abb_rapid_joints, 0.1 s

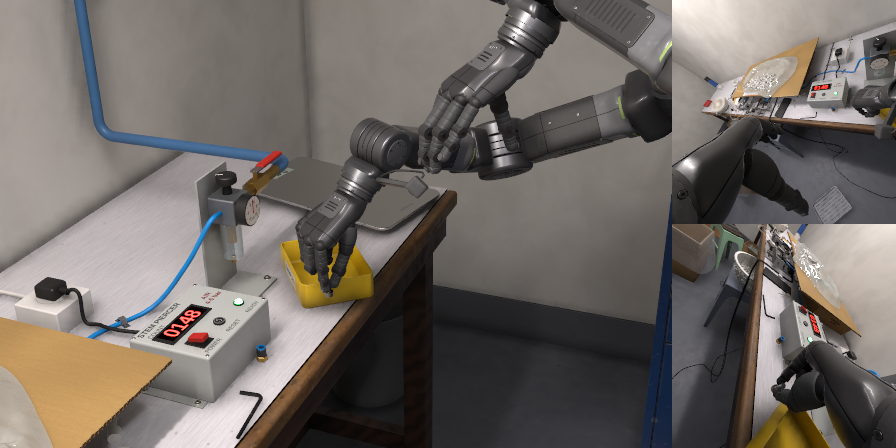R joints 61 45 -37 88 54 -70 3, 636 -300 808, 8 -4 -100, 94 35 6, 0, tips 15 36 125, 16 54 126, 6 44 66, -9 41 59, -21 40 54. L joints 127 3 -81 80 -101 96 -105, 518 -80 1081, 0 0 -100, -100 0 0, 96, tips 15 12 123, 21 -106 124, 4 -106 125, -13 -107 122, -28 -104 102. Torso joints 176. Camera 1042 895 1522, -30 -85 -44, -94 35 -4
T_ROB_R: MoveAbsJ [61.0,44.8,-36.9,87.5,54.2,-69.7,3.4], vmax, fine, tool0;
T_ROB_R: g_MoveTo 0.0;
T_ROB_R: Set_thumb [14.9,36.2,124.6];
T_ROB_R: Set_index [16.2,54.0,126.2];
T_ROB_R: Set_middle [6.2,43.7,66.0];
T_ROB_R: Set_ring [-9.5,41.3,59.5];
T_ROB_R: Set_little [-21.4,40.2,54.2];
T_ROB_L: MoveAbsJ [126.9,3.4,-81.4,80.0,-101.3,96.0,-104.7], vmax, fine, tool0;
T_ROB_L: g_MoveTo 96.0;
T_ROB_L: Set_thumb [15.0,12.0,123.1];
T_ROB_L: Set_index [21.1,-105.6,124.2];
T_ROB_L: Set_middle [4.0,-106.2,125.3];
T_ROB_L: Set_ring [-12.6,-106.9,121.5];
T_ROB_L: Set_little [-28.2,-104.4,102.2];
Set_torso [176.3];

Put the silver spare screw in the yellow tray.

T_ROB_R: MoveAbsJ [60.3,50.1,-33.7,86.7,60.4,-69.9,-2.5], vmax, fine, tool0;
T_ROB_R: Set_thumb [15.8,43.1,122.8];
T_ROB_R: Set_index [17.2,46.1,123.8];
T_ROB_R: Set_middle [6.2,43.7,65.9];
T_ROB_R: Set_ring [-9.6,41.4,59.2];
T_ROB_R: Set_little [-21.0,39.7,54.5];
